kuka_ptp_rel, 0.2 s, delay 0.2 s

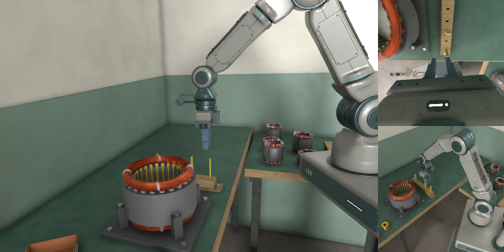R joints 7 24 -14 111 8 45 -6, 499 -147 172, 1 0 -100, -35 -94 0, 24. Torso joints 491. Base. Camera 650 639 459, -12 -96 -27, -99 13 -4

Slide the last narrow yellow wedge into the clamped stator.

PTP_REL {A1 0.27, A2 1.88, A3 0.18, A4 0.74, A5 0.60, A6 -2.35, A7 0.19}
